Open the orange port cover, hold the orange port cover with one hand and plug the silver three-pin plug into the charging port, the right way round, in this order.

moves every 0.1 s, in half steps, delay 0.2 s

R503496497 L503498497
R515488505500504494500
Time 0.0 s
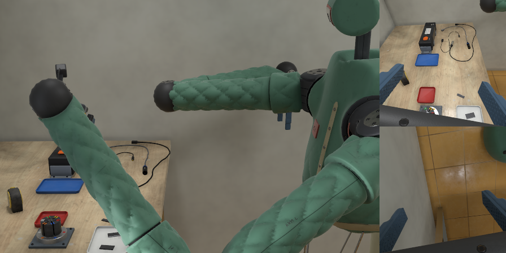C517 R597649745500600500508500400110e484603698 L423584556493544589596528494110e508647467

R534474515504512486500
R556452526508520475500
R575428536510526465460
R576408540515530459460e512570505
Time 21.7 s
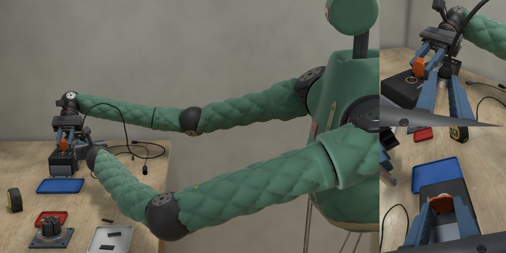C517 R381652697500551414400501501032e507636721 L402643682455503589589501545018e489633522

R503498500490502501500
R503498500
hold
hold
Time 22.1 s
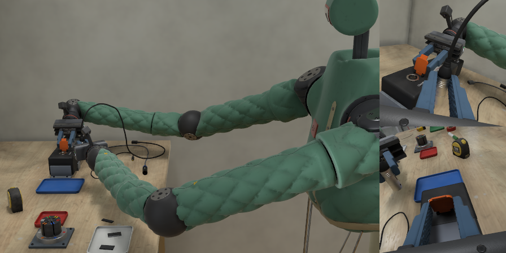C517 R381652698499539408400500501032e506638719 L402643682454504589589500546018e489632522

L487496506
L468496515
L454498521
L444498521
R503498500 L439500524
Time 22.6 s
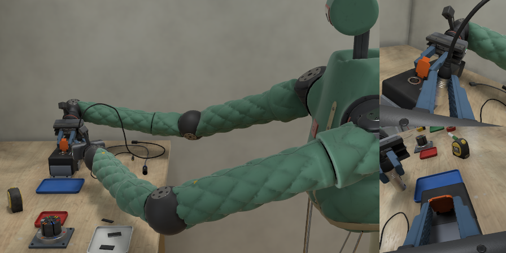C517 R381652698499539408400500501032e506638719 L397643684455504589589500545018e489632529

L443502523
L459506522
L472506519
L485502513
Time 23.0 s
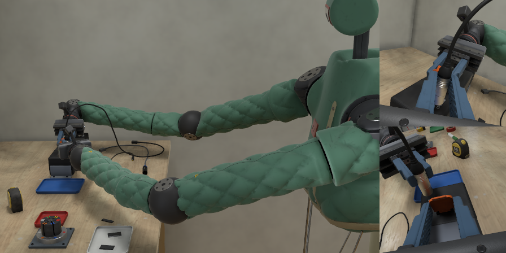C517 R381652698499539408400500501032e506638719 L384645690455504589589500545018e491633545

L495500507498500501500e509496550
L500500500e507496539
R503498497 L502500499e510502536
L503500497e511506535
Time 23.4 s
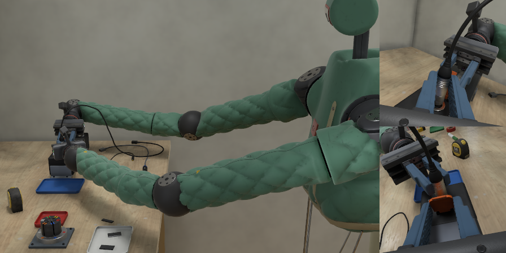C517 R381652698499539408400500501032e506638719 L381647693455504589589500545018e492633550

L504500499e510506533
R503498500 L503498497
L503502497
L502504499
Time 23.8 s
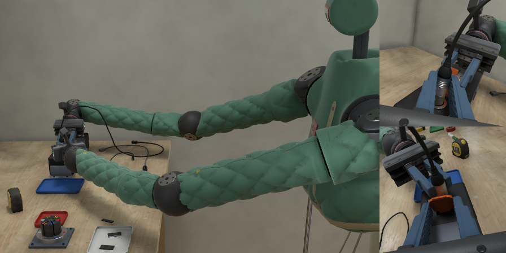C517 R381652698499539408400500501032e506638719 L381648693455504589589500545018e492633551

L502508499
hold
hold
hold
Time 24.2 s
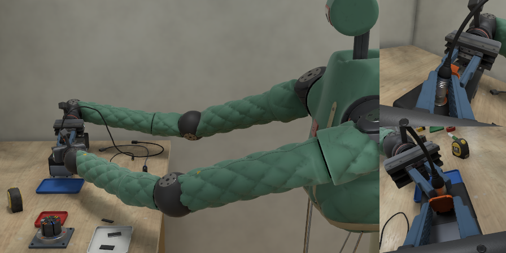C517 R381652698499539408400500501032e506638719 L381649693455504589589500545018e493635552

L502504499
L503512497
L503514497
L500518497
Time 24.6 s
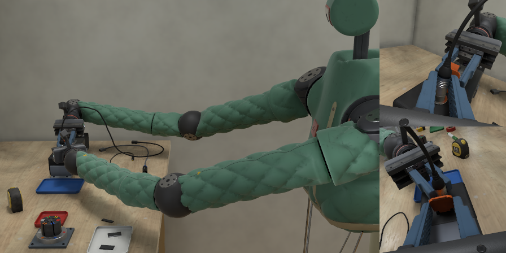C517 R381652698499539408400500501032e506638719 L381650693455504589589500545018e493636552

R503498497500500500500 L500520497
L500518497
hold
hold
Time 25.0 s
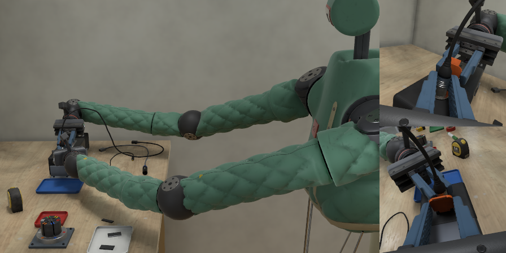C517 R381652698499539408400500501032e506638719 L381652693455502589589500545018e495638554

L502508499
L502502499
L502496499
L503492497
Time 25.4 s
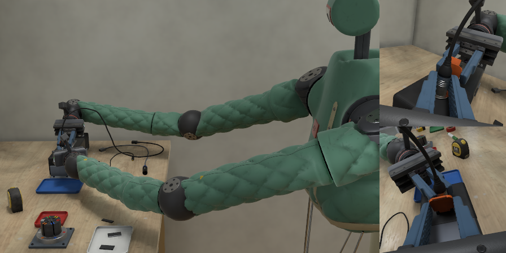C517 R381652698499539408400500501032e506638719 L381652693455502589589500545018e495638554

hold
R504498499 L503490497
hold
hold
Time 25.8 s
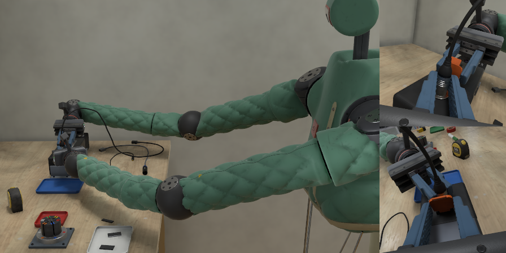C517 R381652698499538408400500501032e506638719 L381652693455504589589500545018e494637552

hold
L503486497
R503498497 L503482497
R506494495500500500500 L505494496
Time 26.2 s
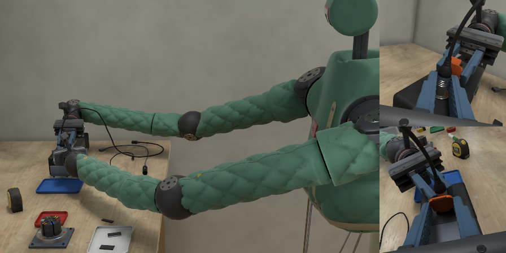C517 R381652698499538408400500501032e506638719 L381652693455504589589500545018e493636552

hold
hold
R506494498 L503494497
hold
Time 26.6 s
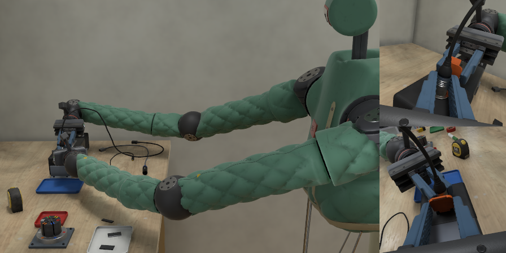C517 R381652698499538408400500501032e507639720 L381652693455504589589500545018e493636551

hold
L503494497500500500510
R505494496 L502494496500500500506
hold
L503494497
hold
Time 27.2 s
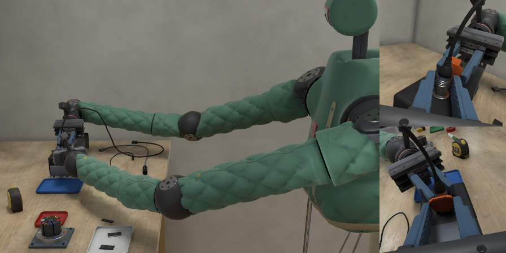C517 R381652698499538408400500501032e506639719 L381652693455504589589500545024e493636552

R506494498
L503494495
L512490480
L522484461
R506494495 L527472443
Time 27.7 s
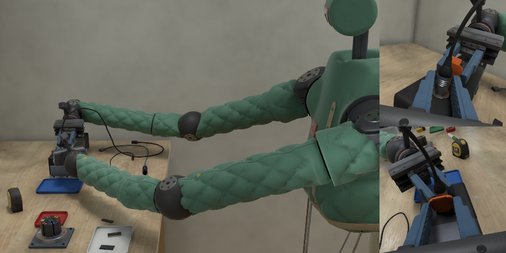C517 R381652698499538408400500501032e507639719 L382652692455504589589500545024e493636549

L532462436501500502508
R506494495506500500500 L533454435
R506494495514500501500 L533452440
R506494495521500500500 L529456451
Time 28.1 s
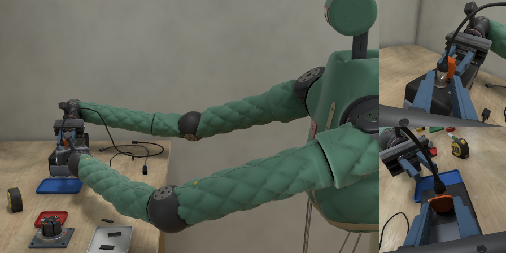C517 R381652698499540409400500502032e507639720 L388646679454504589589500546032e489634528

R506494495524498500500 L521470463
R506494495526498499500 L513482478
R506494495526498499500
R506494495521498500500
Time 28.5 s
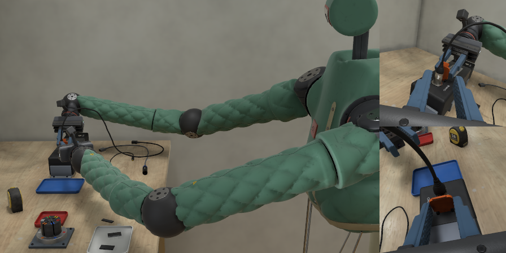C517 R381652697499557418400500502032e508636723 L392640670454504589589500546032e488629516

R506494495516498500519
L503494497
hold
hold
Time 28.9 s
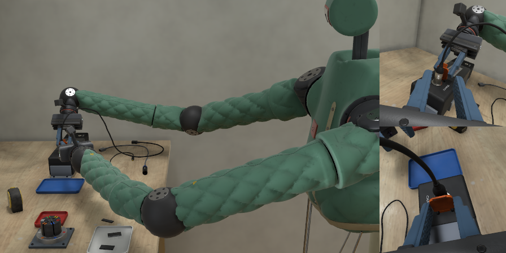C517 R382652696499566425400500502037e508634724 L392640671455504589589500545032e488629516

R503494500
R501490504500500500500
R502480511
R505460525
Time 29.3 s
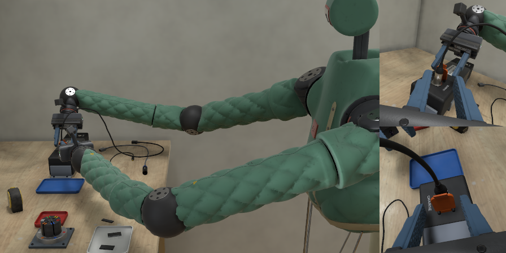C517 R382651697499566425400500501051e508634724 L392640671455504589589500545032e488629516

R504442536
R504434539
R504436536
R503446529
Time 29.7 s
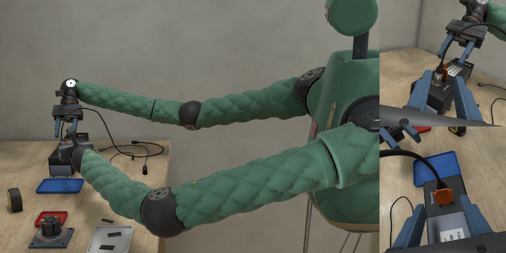C517 R382641704499566425400500501051e506627725 L392640671455504589589500545032e488629516

R503460519
R503478510
hold
hold
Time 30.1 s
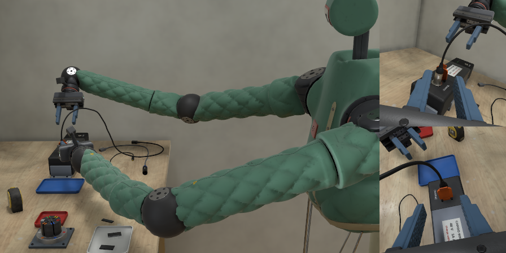C517 R382632709499566425400500501051e505622726 L392640670455504589589500545032e488629516

hold
hold
hold
R505494496
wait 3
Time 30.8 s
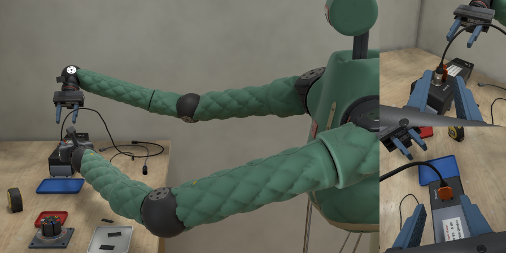C517 R382632709499566425400500501051e505622726 L392640671455504589589500545032e488629516

hold
hold
hold
hold
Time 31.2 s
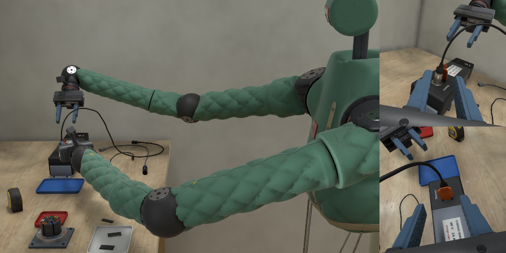C517 R382632709499566425400500501051e505622726 L392640671455504589589500545032e488629516

hold
hold
hold
hold
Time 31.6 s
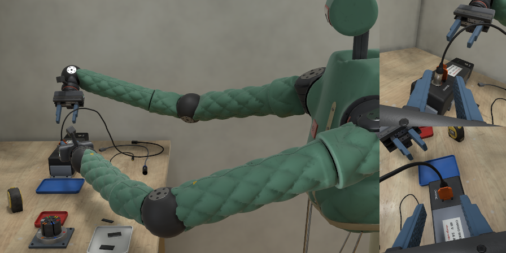C517 R382632709499566425400500501051e505622726 L392640671455504589589500545032e488629516

done
